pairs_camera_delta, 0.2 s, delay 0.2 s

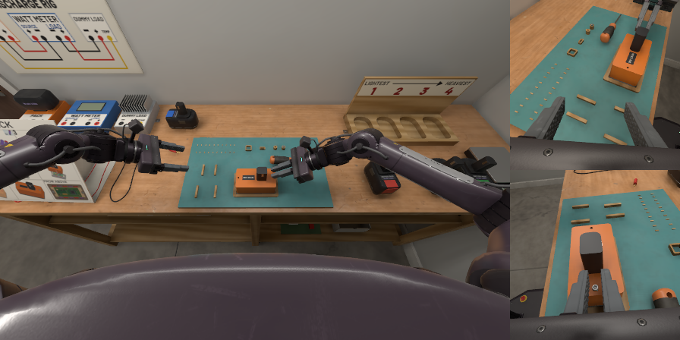R 69 9 640, -82 29 49, 1 -85 53, 14. L -233 -38 597, 74 9 67, 35 80 -49, 73. Base. Head 0 58. Camera 1529, 0 -53 -85

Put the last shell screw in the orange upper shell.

R: position x=+28 y=-56 z=+46 rotation rx=-0.1 ry=+7.2 rz=+11.4 | L: position x=+0 y=+0 z=+0 | base forward=+0 left=+0 turn_left=+0.0 | head pan=-0.1 tilt=-0.1
